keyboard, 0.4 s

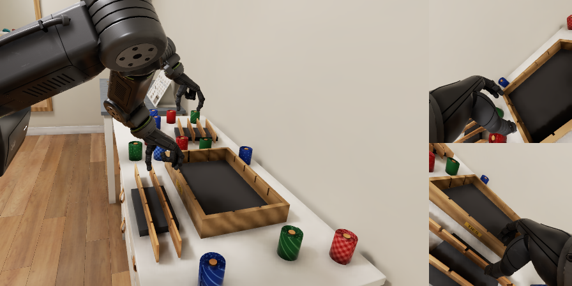R -109 348 686, 0 100 0, 93 0 36, 56, tips 13 4 105, 20 71 106, 5 75 105, -9 34 56, -18 33 50. L -64 242 925, -1 100 -1, -93 -1 -36, 56, tips 13 -4 105, 20 -71 106, 5 -74 105, -8 -34 56, -18 -33 50. Base. Camera 488, 3 36 93, 100 -9 0

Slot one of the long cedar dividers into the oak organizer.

R> f39 w1 x21 thumb 0 6 0 index 0 -5 0 middle 0 -7 0 L> d56 f40 w38 x19 thumb 1 -12 -1 index -1 7 -1 middle 0 5 -1 little 0 0 -1
